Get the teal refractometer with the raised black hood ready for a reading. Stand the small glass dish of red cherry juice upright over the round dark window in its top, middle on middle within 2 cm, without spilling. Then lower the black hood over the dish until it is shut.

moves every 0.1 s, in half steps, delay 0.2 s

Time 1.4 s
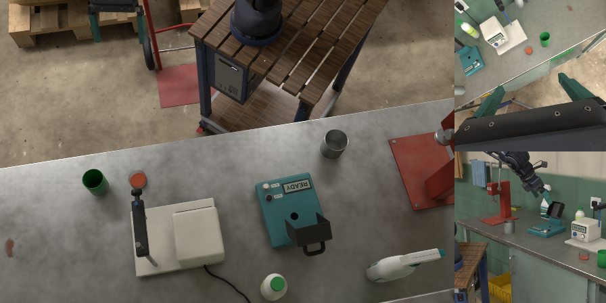C567 R436735429501583444401508509110e536642522

hold
R500506494
R501516484500502500500
R503538464500504502500
R506558444502506502500
R507580426502508502500
R508596412502508502500
R510606402502510504500
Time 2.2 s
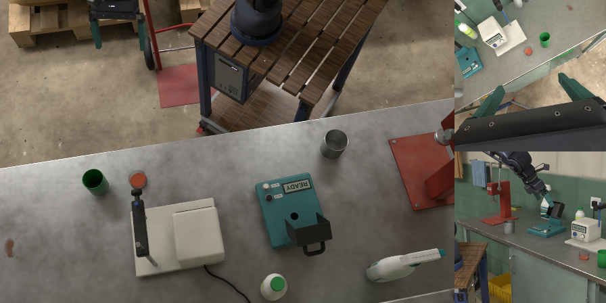C567 R436739425500583445401507511110e534642520

R508608400502510504480
R510608396502510504500
R510608398502510504500
R512610395502510504500
R512608395502510504500
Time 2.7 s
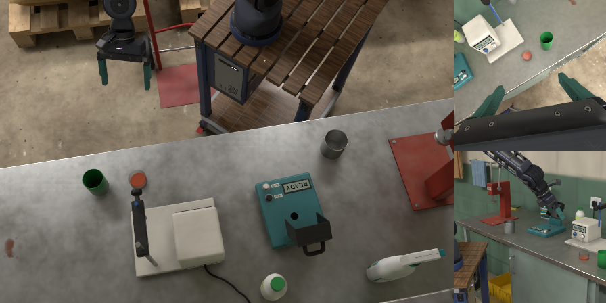C567 R437759407495584446402505517109e521644509

R510608396500510504500
R510608396500510504500
R508608400500510504500
R506606408500510504500
R505596422500508504500
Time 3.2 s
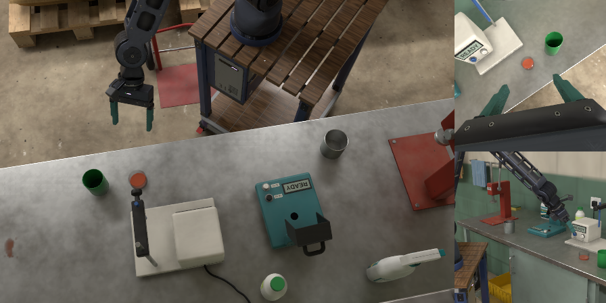C567 R439780386490585448403502523090e506650491

R501586436500508504500
R498570454
R497552468
R495532482
R498516492
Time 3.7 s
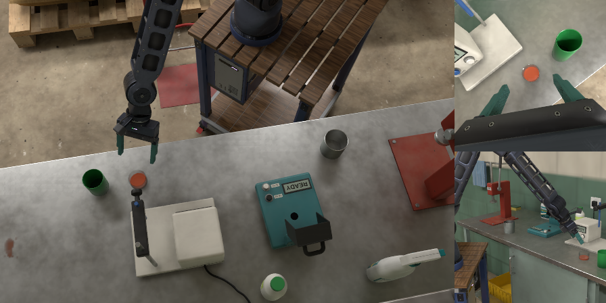C567 R440799371485585449404500529090e495658474

hold
hold
R500502500
R500512494
R498524488
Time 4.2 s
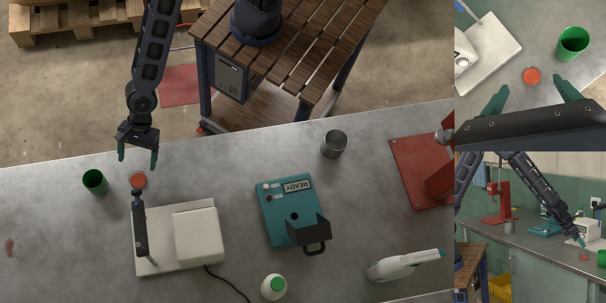C567 R439803369484585449404500529090e492661471

R495544478
R493560470500500500488
R493568468
R493568470
R493560476
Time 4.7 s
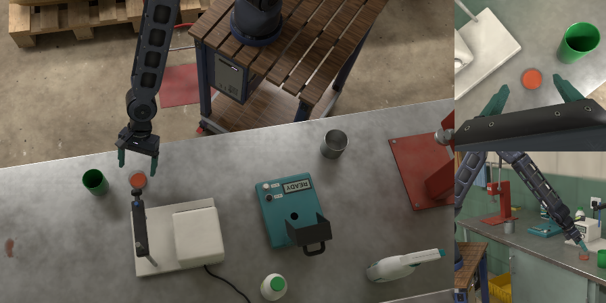C567 R439810366484585449404500529090e488664468

R495552482500500500490
R496540488
R498528492
R500518494
hold
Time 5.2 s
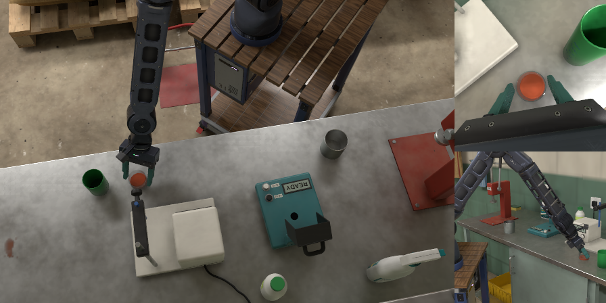C567 R437821362484585449404500529068e478672463

hold
R500500500500500500483
hold
hold
hold
hold
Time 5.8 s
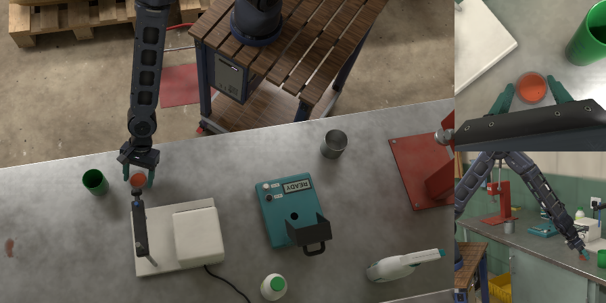C567 R437822361484585449404500529068e476673462

hold
hold
hold
hold
R500500500500500500497
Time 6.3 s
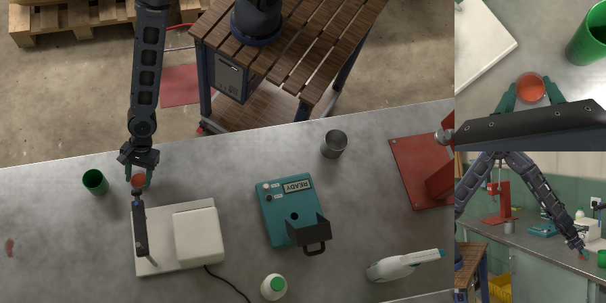C567 R437822361484585449404500529053e476673462

hold
hold
hold
hold
R500488500500500498500
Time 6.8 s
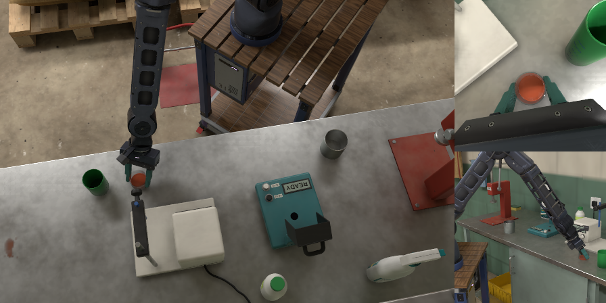C567 R437822361484585449404500529053e476673462

R500474500
R504454500
R514436501
R540426500500496500500
R570424501500494500500e589448520
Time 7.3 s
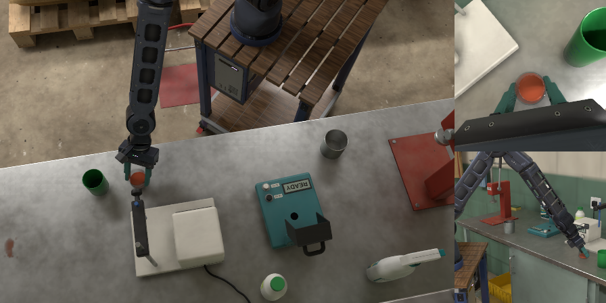C567 R438818361485585449404501529053e478672462

R604436498500490500500e587452522
R626452497500488500500e581458523
R642470496500486500500e573466517
R648480494500484500500e569472513
R652486492500484500500e564476507
